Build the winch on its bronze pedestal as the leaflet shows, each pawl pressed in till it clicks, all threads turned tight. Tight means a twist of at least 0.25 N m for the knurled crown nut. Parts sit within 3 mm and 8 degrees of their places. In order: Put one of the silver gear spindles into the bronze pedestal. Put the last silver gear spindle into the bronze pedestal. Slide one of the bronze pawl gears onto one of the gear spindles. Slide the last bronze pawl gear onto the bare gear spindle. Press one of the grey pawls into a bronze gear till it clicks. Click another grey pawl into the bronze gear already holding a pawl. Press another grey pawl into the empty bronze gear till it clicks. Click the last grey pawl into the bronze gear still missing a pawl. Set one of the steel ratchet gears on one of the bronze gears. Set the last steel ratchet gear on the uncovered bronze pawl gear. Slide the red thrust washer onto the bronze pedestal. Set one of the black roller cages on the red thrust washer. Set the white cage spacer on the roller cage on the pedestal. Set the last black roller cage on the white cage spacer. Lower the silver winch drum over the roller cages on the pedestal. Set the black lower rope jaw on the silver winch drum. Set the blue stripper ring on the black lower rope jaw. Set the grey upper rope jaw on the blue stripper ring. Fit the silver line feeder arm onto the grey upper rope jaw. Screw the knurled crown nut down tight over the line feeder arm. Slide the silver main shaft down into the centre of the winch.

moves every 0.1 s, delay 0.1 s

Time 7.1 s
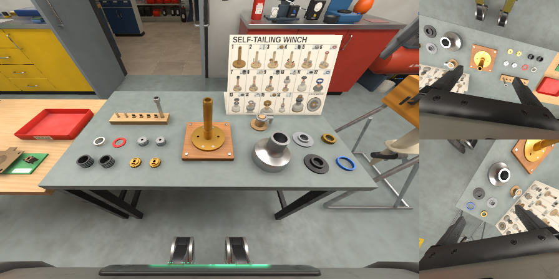C550 R592529311491598519427481565110e616487234 L490508321500600500400500500110e436471278 E500550

R515512493503523511500
R512514495502522512500
R508515497501521513500e511524486
R503516499501520514500e511527489
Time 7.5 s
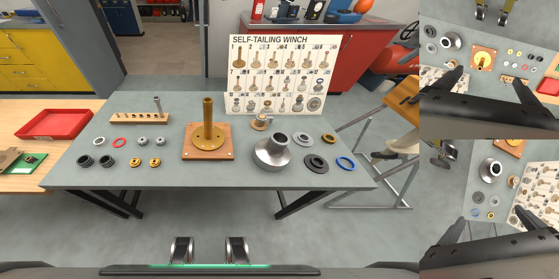C550 R598534309482594528458467584110e621496225 L490507321500600500400500500110e436470278 E500550

R498517501500519514500e510528492
R494517503499518515500e509528496
R489517505499517515500e508528500
R484516507498515515500e508528503
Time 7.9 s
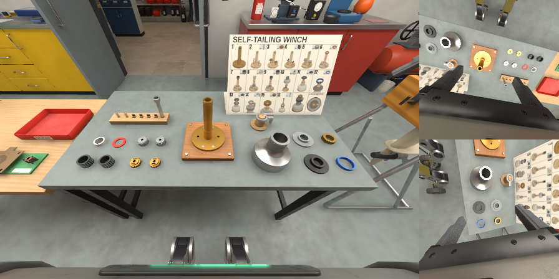C550 R597542309470589535492461592110e626508221 L490507322500600500400500500110e436470278 E500550

R481514508497513515500e507527507
R477512509497511514500e506525509
R474510509496510513500e505522513
R471507510496509512500e504518515
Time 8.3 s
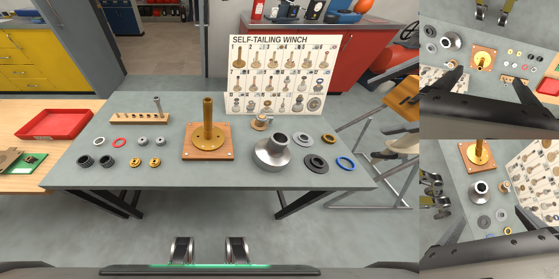C550 R588548313458582538518466592110e629520224 L490508321500600500400500500110e436471278 E500550

R470506509495508511500e503514518
R469504508495507511500e503511518
R469502507495506509500e502508518
R470501506495505508500e500505519
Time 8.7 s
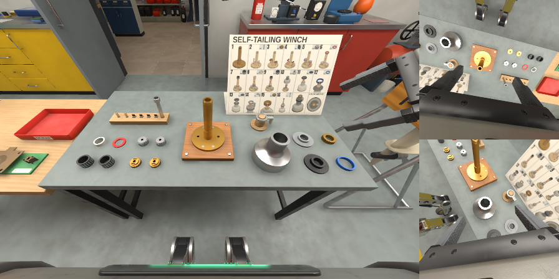C550 R574550317449577537533478592110e630527232 L490507322500600500400500500110e436470277 E500550

R471501504495504507500
R473500503495504505500
R475500502496504504500e498501517
R477500501496503503500e498495514 Le499499500
